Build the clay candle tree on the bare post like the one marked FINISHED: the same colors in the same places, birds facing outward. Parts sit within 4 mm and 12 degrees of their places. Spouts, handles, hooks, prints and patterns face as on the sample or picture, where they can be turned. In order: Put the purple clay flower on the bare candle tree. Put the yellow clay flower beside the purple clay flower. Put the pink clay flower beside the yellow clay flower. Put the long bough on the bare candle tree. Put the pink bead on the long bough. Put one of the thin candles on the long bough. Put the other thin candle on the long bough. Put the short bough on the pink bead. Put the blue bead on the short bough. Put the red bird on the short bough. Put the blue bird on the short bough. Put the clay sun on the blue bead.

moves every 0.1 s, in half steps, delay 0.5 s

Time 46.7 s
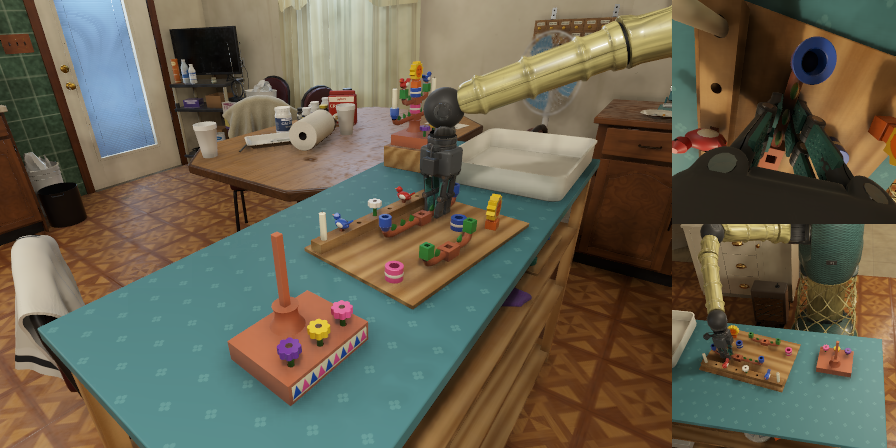C526 R557604476500600500567500425015e662506434

R471412459e495466486
R461418446e486462483
R456426438e476462480
R450438430500498500500e469466481
R446446425500496500500
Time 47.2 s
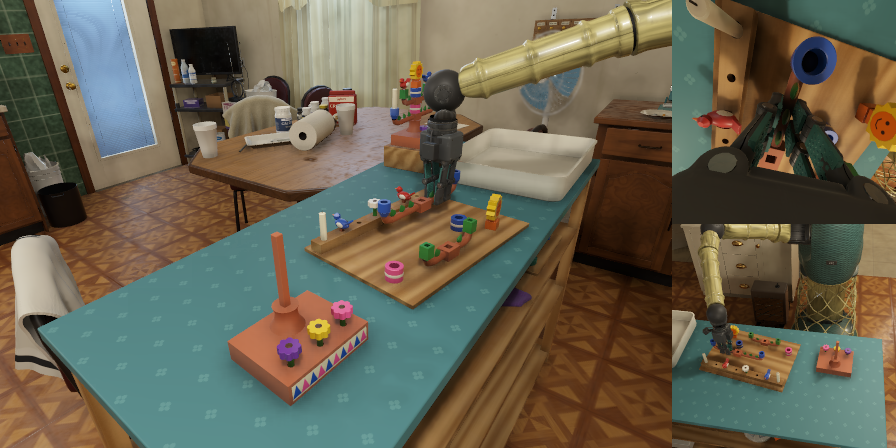C526 R556593475500600500567500425015e663502433

R443452421498496501500
R443458421
R440464420498496501500e455476478
R439468418e453480480
R440470417500496500500e451480476
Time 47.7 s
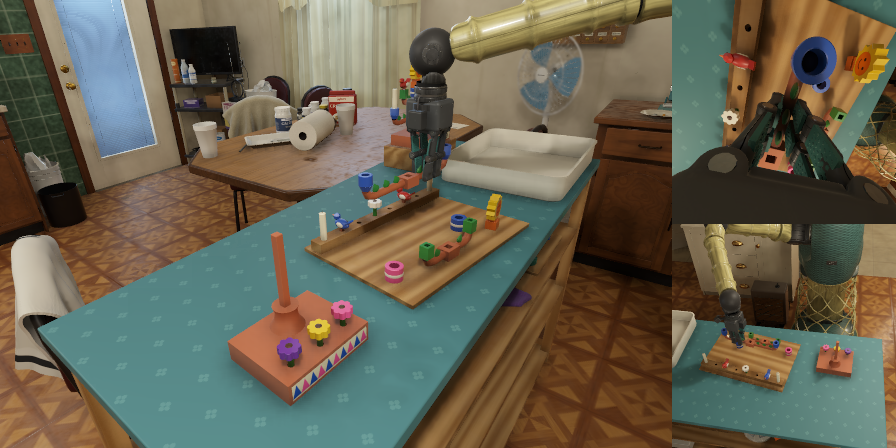C526 R544574459500600501567500426015e658492428

R440468417e450478472
R440470417498496501500e449478470
R440470417e448478469
R440470417498498501500e447480467
R440470417500496500500e445482465
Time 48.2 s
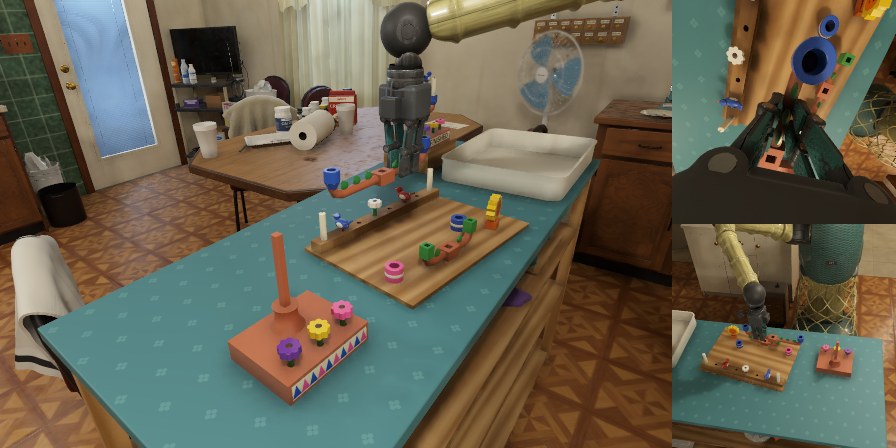C526 R526563436500600500570500428015e643483420

R439470418e444484464
R439472418500498503500e443486462
R440476417498496501500e444488459
R440480417e440490457
R441492419e441496459
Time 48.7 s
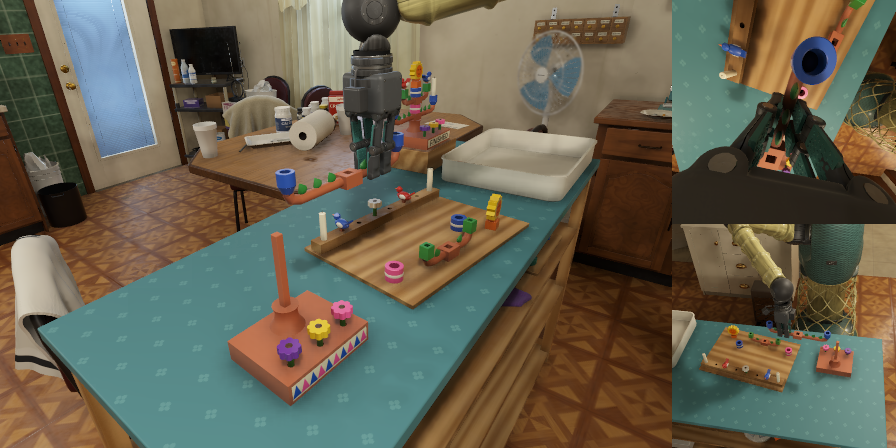C526 R512556416500600500571500430015e632478413

R445504424e446502463
R460522445e458508476
R477532468
R491532487
R498522497
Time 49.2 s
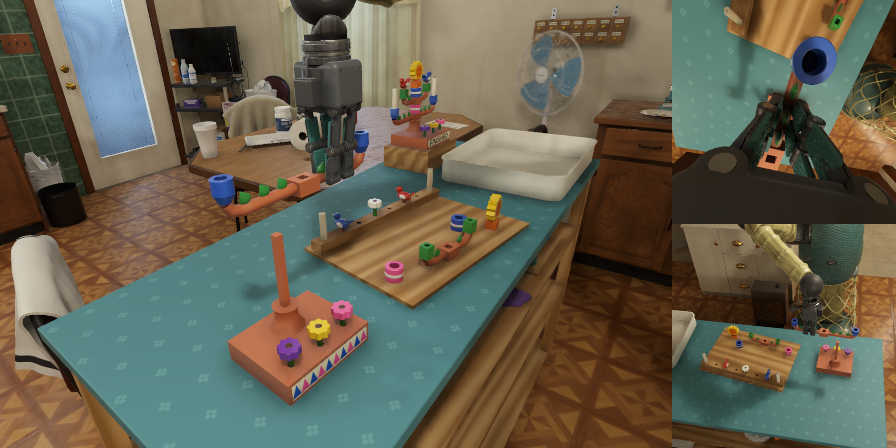C526 R495550394501600500573500432015e615474402

hold
hold
hold
hold
hold
